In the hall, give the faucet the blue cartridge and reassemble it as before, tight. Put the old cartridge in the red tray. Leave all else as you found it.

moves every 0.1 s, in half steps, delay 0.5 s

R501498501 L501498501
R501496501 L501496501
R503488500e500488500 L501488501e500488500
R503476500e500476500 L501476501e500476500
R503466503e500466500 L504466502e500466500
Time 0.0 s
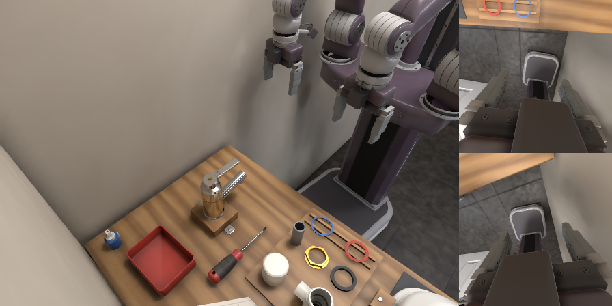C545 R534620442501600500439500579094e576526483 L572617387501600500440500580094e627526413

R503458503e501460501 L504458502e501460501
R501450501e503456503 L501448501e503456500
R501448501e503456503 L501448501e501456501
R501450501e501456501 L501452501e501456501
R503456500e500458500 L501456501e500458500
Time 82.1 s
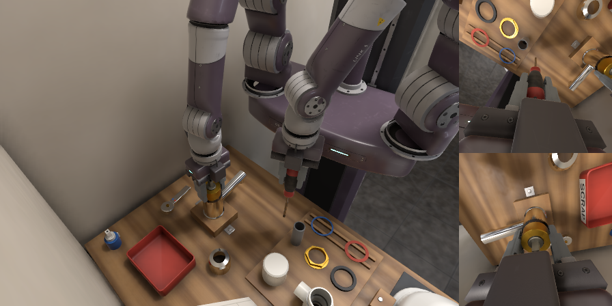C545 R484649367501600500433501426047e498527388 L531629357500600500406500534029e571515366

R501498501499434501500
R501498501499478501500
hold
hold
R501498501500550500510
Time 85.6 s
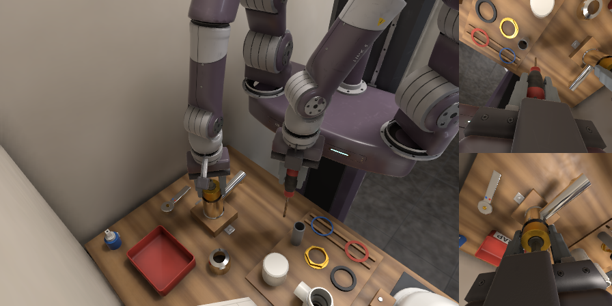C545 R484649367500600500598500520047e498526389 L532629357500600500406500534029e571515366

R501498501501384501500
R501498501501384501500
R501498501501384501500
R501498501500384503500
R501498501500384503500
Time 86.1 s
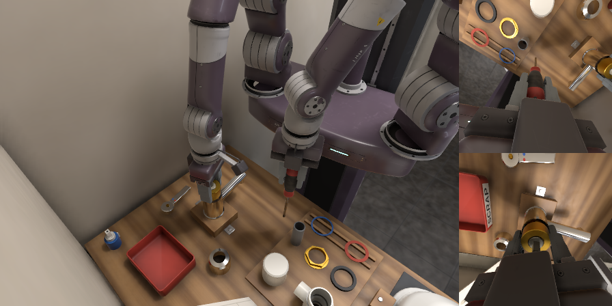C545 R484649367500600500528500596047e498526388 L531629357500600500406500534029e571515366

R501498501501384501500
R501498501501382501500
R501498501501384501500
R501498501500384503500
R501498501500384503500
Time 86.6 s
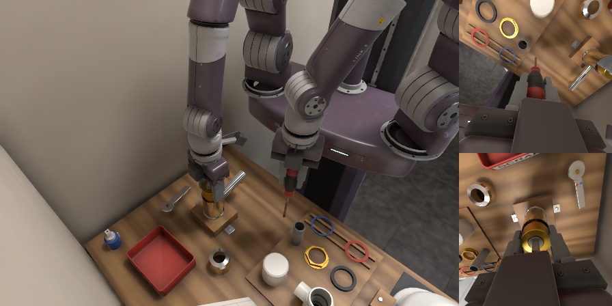C545 R484649366500600500426500567047e498526388 L532629357500600500406500534029e571515366

R501498501500384503500
R501498501500384503500
R501498501500384503500
R501498501500384503500
R501498501499384501500
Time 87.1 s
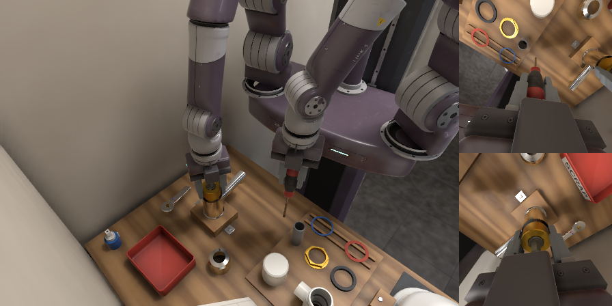C545 R484649366501600500408501462047e498526388 L532629357500600500406500534029e571515366

R501498501499386501500
R500498500499392501500
R500498500499434501500
R500498500499476501500
hold
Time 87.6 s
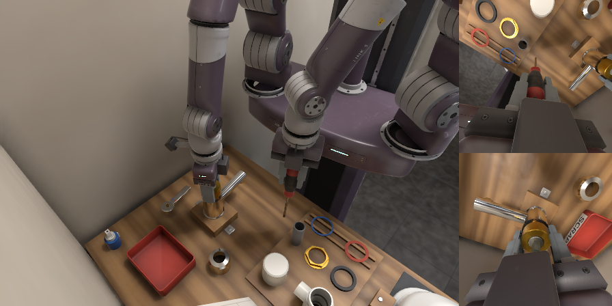C545 R485649367501600501494501400047e498526388 L532629357500600500406500534029e571515366

hold
R500498500499550501510
R500498500499600501500
R501500501497616500500
R501500501497618500500
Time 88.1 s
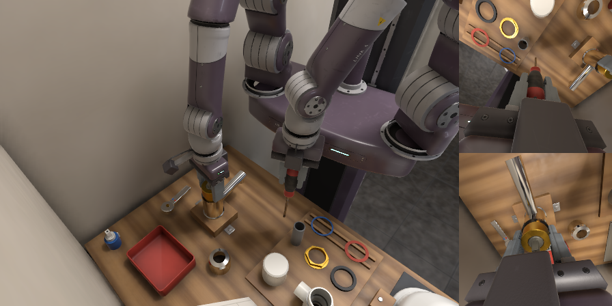C545 R484648367500600501563500423047e498526388 L532629357500600500406500534029e571515366

R501498501500616500500
R503498500500616500500
R503498500500616500500
R501498501500616500500
R501498501499616499500
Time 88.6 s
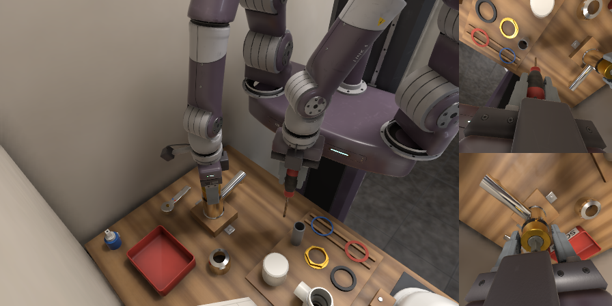C545 R484649367500600500509500400057e498526388 L532629357500600500406500534029e571515366

R501498501499616499500
R501498501500616500500
R501498501500616500500
R501498501499614499500
R501500501499616499500
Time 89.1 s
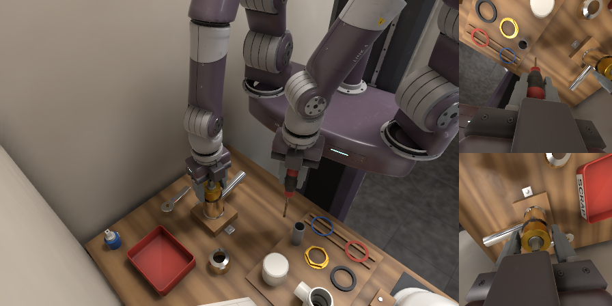C545 R484649367500600500414500449057e498526388 L532629357500600500406500534029e571515366

R503500500500616500500
R503498500500616500500
R501498501499616499500
R501498501499616499500
R501498501500616500500
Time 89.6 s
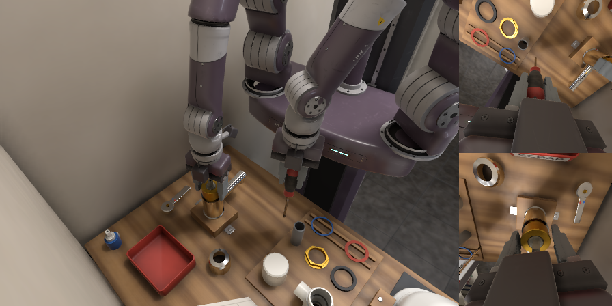C545 R484648367500600500416500555057e498526389 L532629357500600500406500534029e571515366

R501498501500616500500
R503498500500616500500
R503498500500616500500
R501500501499616501500
R501500501499598501460
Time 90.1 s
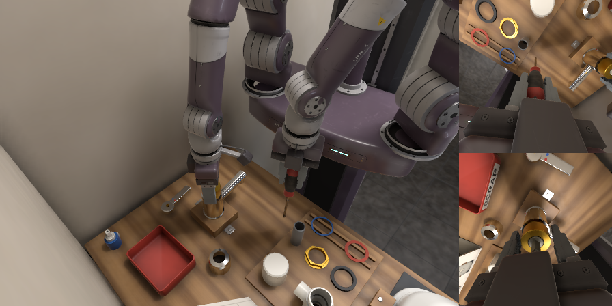C545 R484648367500600500513500599057e498526389 L532629357500600500406500534029e571515366

R501498501500516500460
R501498501500428500460
R501498501500390500490
R501498501500384500490
R501498501500384500490
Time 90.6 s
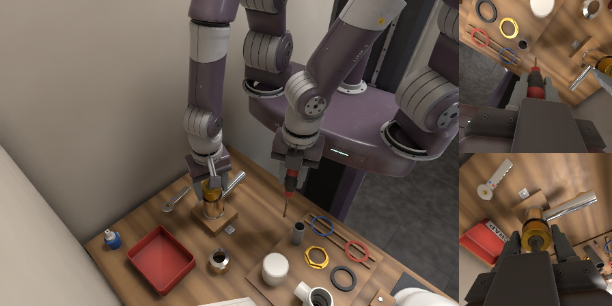C545 R484649366500600500595500531057e498526389 L532629357500600500406500534029e571515366

R501498501501382501500
R501498501501384501500
R501498501501384501500
R501498501501384501500
R501498501501384501500
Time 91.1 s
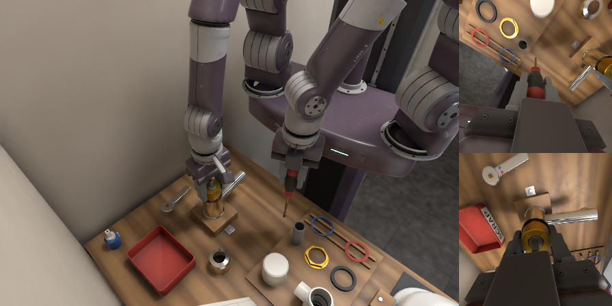C545 R484649367500600500567500575047e498526389 L532629357500600500406500534029e571515366

R501498501501384501500
R501498501501382501500
R501498501500384503500
R501498501500384503500
R501498501500382503500
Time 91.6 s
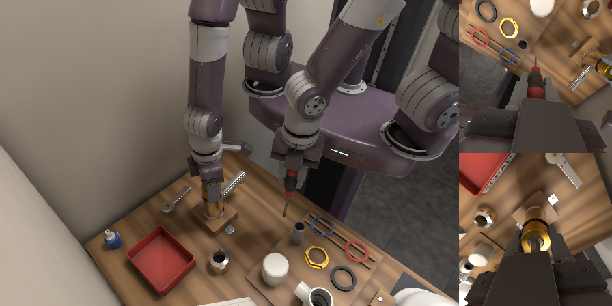C545 R484648367500600500462500592047e498526389 L531629357500600500406500534029e571515366

R501498501500384503500
R501498501500384503500
R501498501500382503500
R501498501500384503500
R501498501500384503500
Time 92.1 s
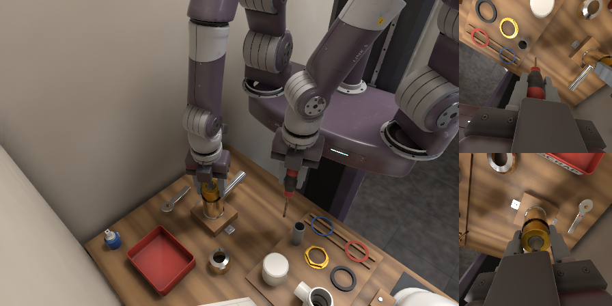C545 R484648367501600500400501506047e498526389 L531629357500600500406500534029e571515366

R501498501500384503500
R501498501499384501500
R501498501499384501500
R501498501499392501500
R501498501499434501500
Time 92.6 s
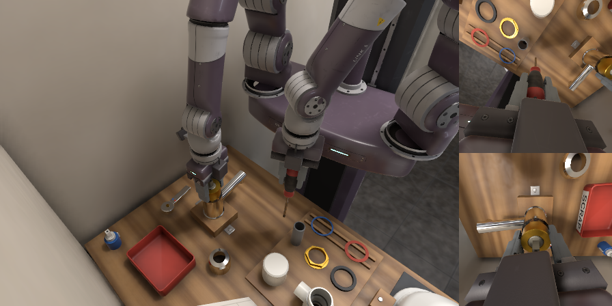C545 R484648367501600501451501413047e498526388 L531629357500600500406500534029e571515366

R501498501499478501500
hold
hold
R501498501497550500510
R501498501497600500500
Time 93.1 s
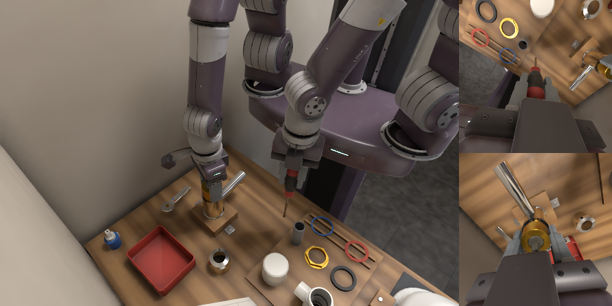C545 R484648367500600501555501417047e498526388 L532629357500600500406500534029e571515366

R501498501500614500500
R503498500500616500500
R501498499500616500500
R501498501499616499500
R501498501499614499500
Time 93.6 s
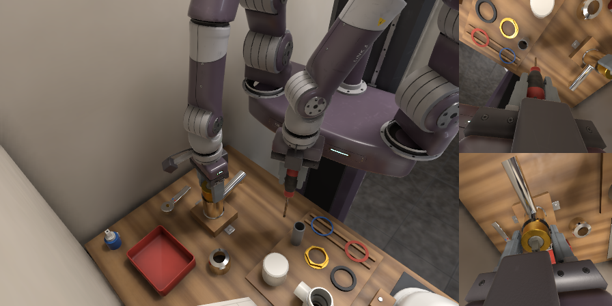C545 R484648367500600500551500414058e498526389 L532629357500600500406500534029e571515366

R501498501500614500500
R501498501500616500500
R503498500500616500500
R503500500500616500500
R500500500499616499500
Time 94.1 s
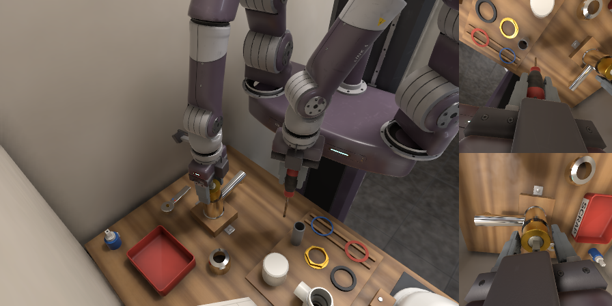C545 R484648367500600500445500416057e498526389 L532629357500600500406500534029e571515366

R500498500499616499500
R501498501500614500500
R503498503500616500500
R501498501500616500500
R501498501499616499500
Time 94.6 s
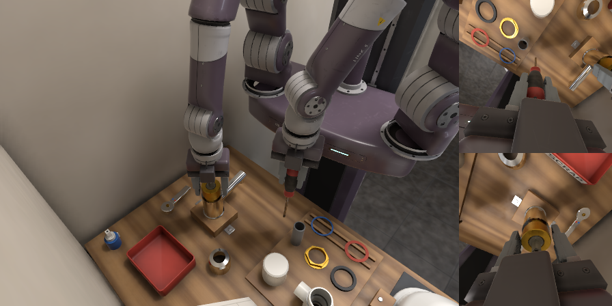C545 R485648367500600500401500512057e498526389 L532629357500600500406500534029e571515366

R503498500499616499500
R503498500500614500500
R501500501500614500500
R501500501499616501500
R501498501499616501500
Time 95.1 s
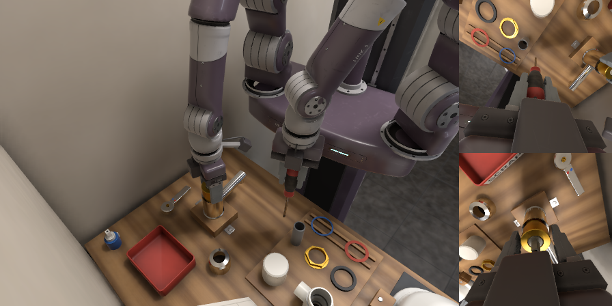C545 R484648367500600500467500594057e498526389 L532629357500600500406500534029e571515366

R501498501499614499500
R501498501499600499460
R501498501500518500460
R503498500501428501460
R503498500501390501490
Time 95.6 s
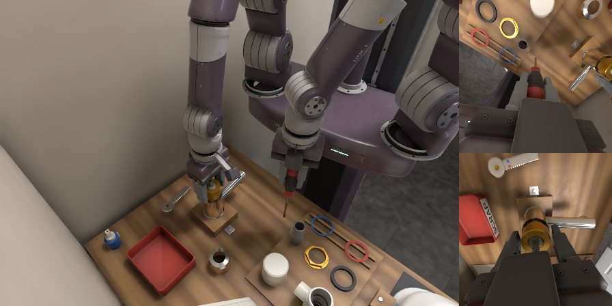C545 R484648367500600500570500571057e498526389 L532629357500600500406500534029e571515366

R503498500500384500490
R503498500500384500490
R503498500500384503500
R503498500500384503500
R503498500500384500500
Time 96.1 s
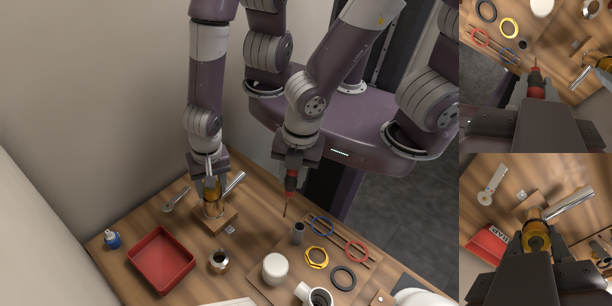C545 R484648367500600500591500541048e498526389 L531629357500600500406500534029e571515366

R503498500500384500500
R503498500500384500500
R503498503501386501500
R503498503501386501500
R503498503501384501500
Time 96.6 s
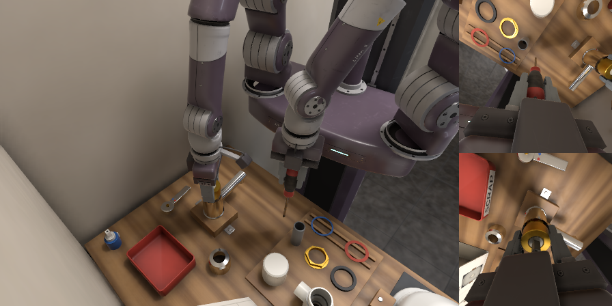C545 R484648367500600500503500600048e498526389 L531629357500600500406500534029e571515366

R503498503500384503500
R501498501500384503500
R501498501500384503500
R501498501500386503500
R501498501500384503500
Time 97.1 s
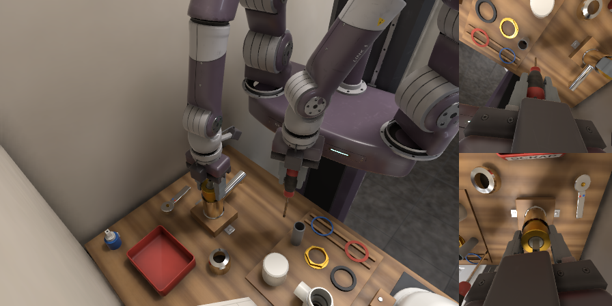C545 R484648366500600500412500547048e498526389 L531629357500600500406500534029e571515366

R500498503500384503500
R500498503500386503500
R501498501500386503500
R501498501499384501500
R500498500500384500500
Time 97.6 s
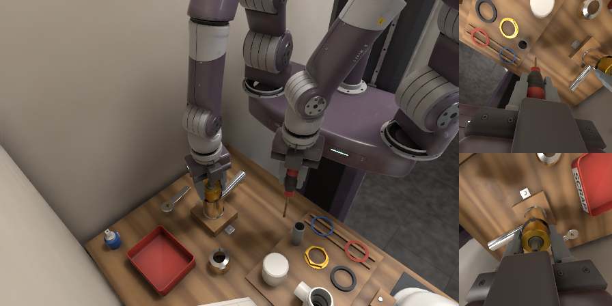C545 R485648366501600500419501442048e498526389 L532629357500600500406500534029e571515366

R500498500500394500500
R501498501500434500500
hold
R501498501499496501500
hold
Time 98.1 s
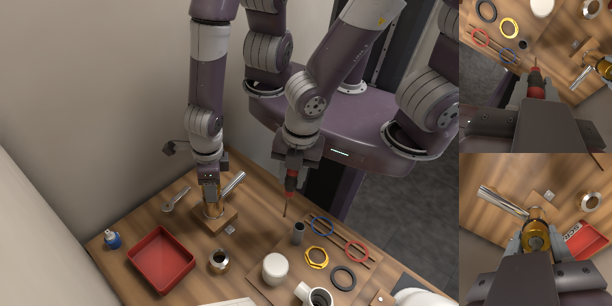C545 R485648367500600500516500401048e498526389 L532629357500600500406500534029e571515366

R501498501500500500500
hold
hold
R501494501
R501492501
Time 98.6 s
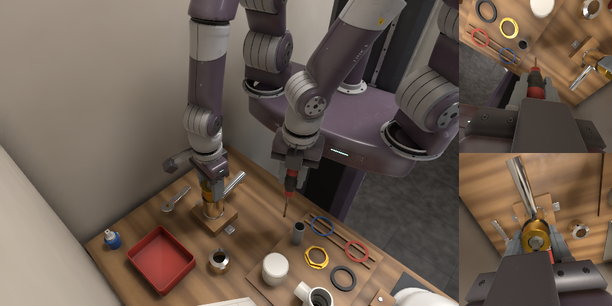C545 R484648367500600500563500423048e498526389 L532629357500600500406500534029e571515366

R501494501
hold
hold
R503456500
R500418494500504500500
R495436466500518500500 L503498503
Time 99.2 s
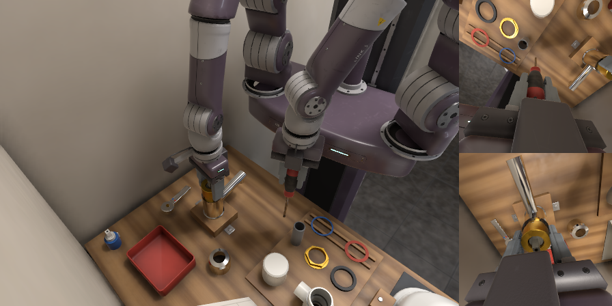C545 R484647367500600500563500423048e499525389 L532629357500600500406500534029e571515366

R489476433501534499500
R484508413500540500500
R484530410499542501500
R485538415497544500500
R485542418497544500500
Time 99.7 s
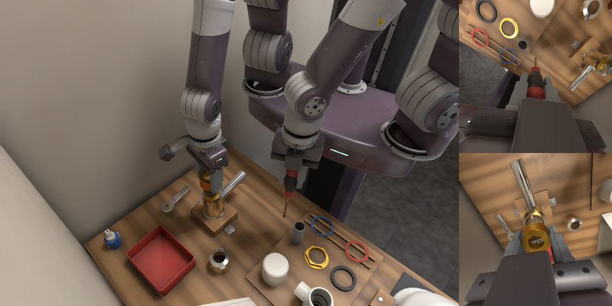C545 R484637365500600499561500421048e502520395 L532629357500600500406500534029e571515366

R487546419497546500500
R488550423499546501500
R487552425497546503500
R486556427496546501500
R488562432497548500500
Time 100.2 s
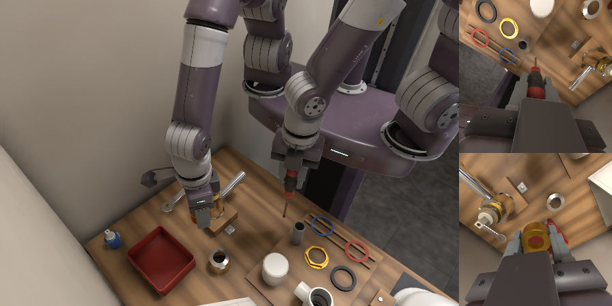C545 R479642342500600501525501403048e499528381 L531629357500600500406500534029e571515366

R488568437497548500500
R490576449496550501500
R494578464497546503500
R498558480499528501500
R500534494
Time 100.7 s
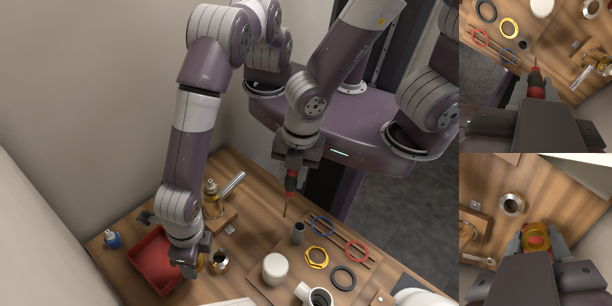C545 R475658321500600501481501402048e495547366 L532629357500600500406500534029e571515366

R500514500497502500500
hold
hold
hold
R501502501500500500521
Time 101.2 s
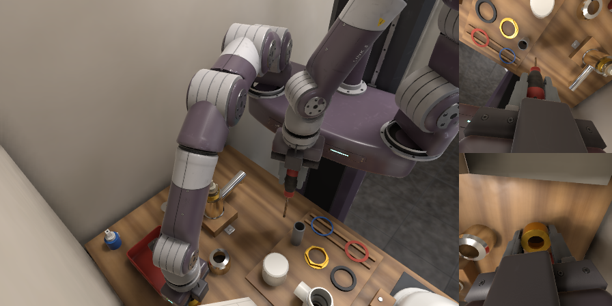C545 R473676311500600501448501415048e493570357 L532629357500600500406500534029e571515366

hold
hold
hold
R501482501
R501454501
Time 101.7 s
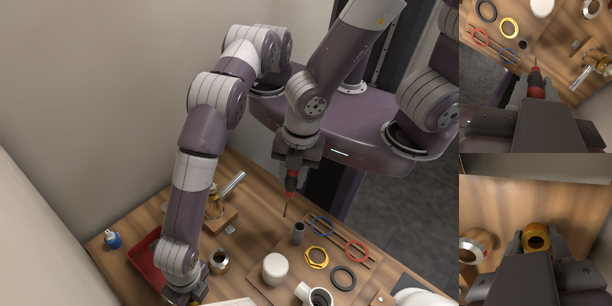C545 R473677311500600500447500415050e493571357 L532629357500600500406500534029e571515366

R503430511499514501468
R505420528500542500500
R510420546500562500500
R512426560500568500500
R515434571501568499500
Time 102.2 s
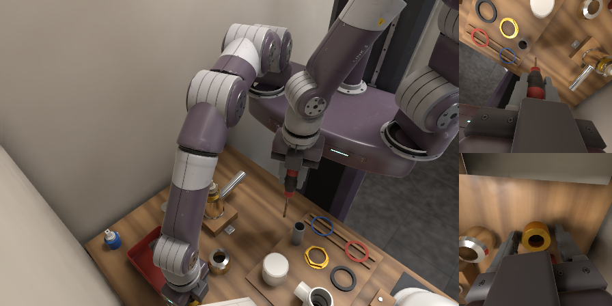C545 R473675311500600500447500415069e493571357 L532629357500600500406500534029e571515366

R515440577503566497500
R516446578501566499500
R516452578501568499500
R517454583501570499500
R517458585501568499500
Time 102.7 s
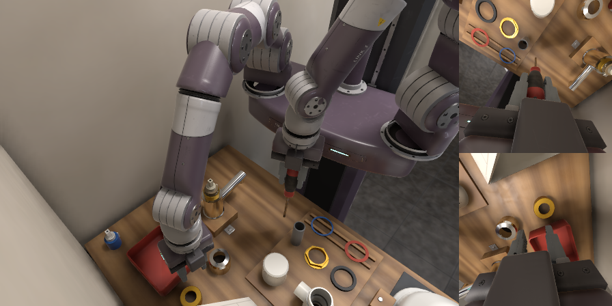C545 R475655321499600499414499448037e495549365 L532629357500600500406500534029e571515366

R516462584501568499500
R517468583503568497500
R517480583503568497500
R516498581501568499500
R512508560501552499500
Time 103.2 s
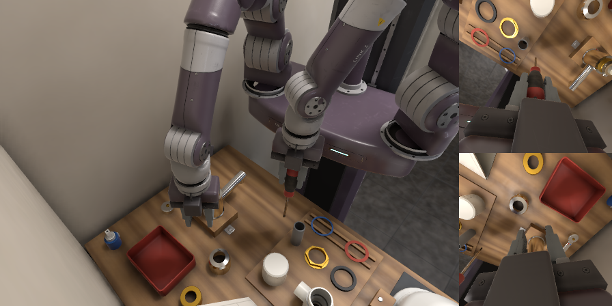C545 R480641343499600499401499510037e499530380 L532629357500600500406500534029e571515366

R508512529503524500500
R503520509
R501528501
R501524499500500500500
hold
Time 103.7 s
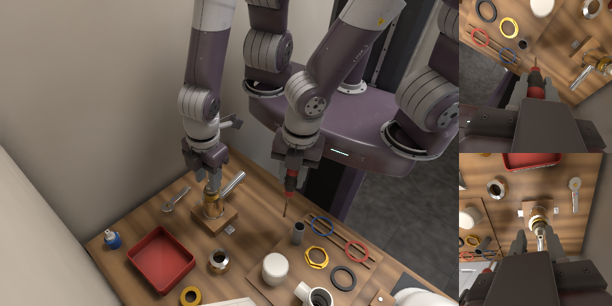C545 R484636365500600499426500567037e503519395 L532629357500600500406500534029e571515366

R501500501
hold
hold
R501498501
R501498504500500500464
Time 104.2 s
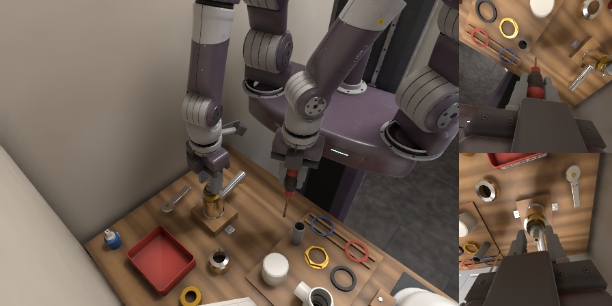C545 R484642366500600500430500572037e501522393 L531629357500600500406500534029e571515366

hold
hold
hold
R501496501
R501482501
R501464501
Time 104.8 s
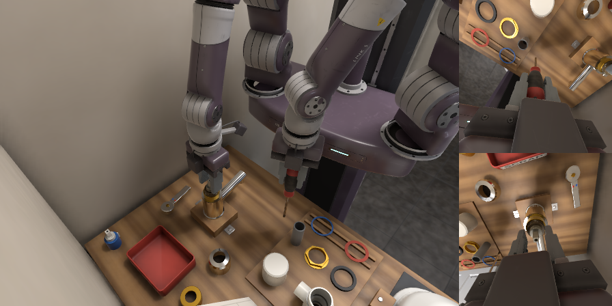C545 R484641367500600500430500571020e501522393 L532629357500600500406500534029e571515366

R501448501
R500446497
R478460477500498500500
R456488453500494500500
R447518440500492500500
R444538438500492500500
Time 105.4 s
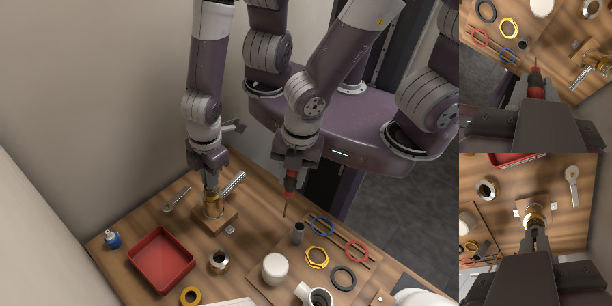C545 R484639367500600500430500572010e502520395 L531629357500600500406500534029e571515366

R445546439499492501500
R445548442497490503500
R446546443497490503500
R448546442499490501500
R447546440500490503500
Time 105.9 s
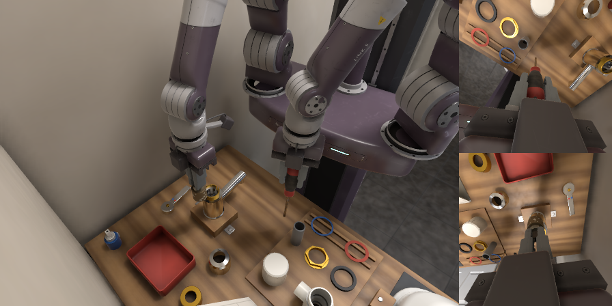C545 R476633358501600500428500569010e499520393 L532629357500600500406500534029e571515366

R449540443499492501500
R468524467499494501500
hold
R503498500
hold
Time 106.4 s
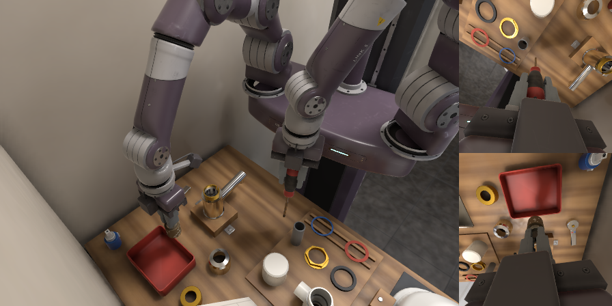C545 R461646341501600500422500562010e487537379 L532629357500600500406500534029e571515366

hold
hold
hold
R500498500
hold
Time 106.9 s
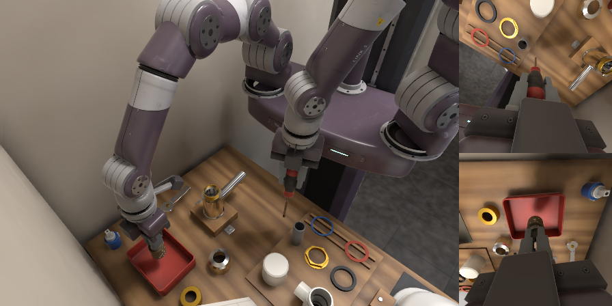C545 R453652334500600500419500559010e483546374 L532629357500600500406500534029e571515366

hold
hold
R503536500
R504568502
R501560501
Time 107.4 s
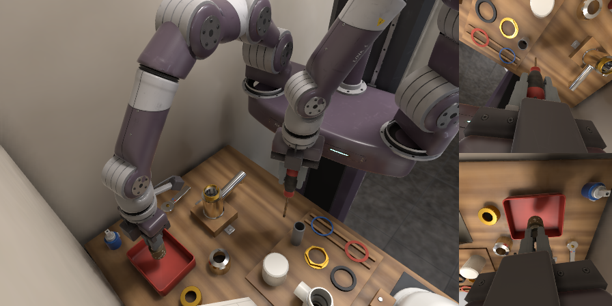C545 R453652333500600500419500559010e483546373 L531629357500600500406500534029e571515366

R501534501
R503514503
hold
hold
hold
R503500500500500500527
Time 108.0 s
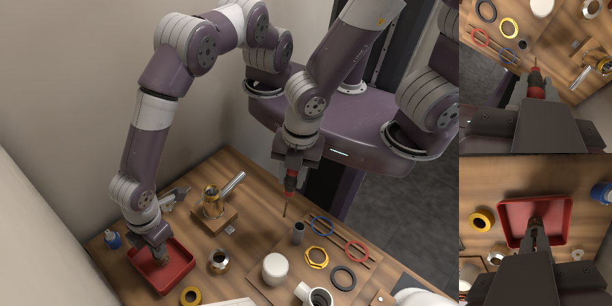C545 R453663333500600500419500559010e481553371 L531629357500600500406500534029e571515366

hold
hold
hold
R501492501
R501474501
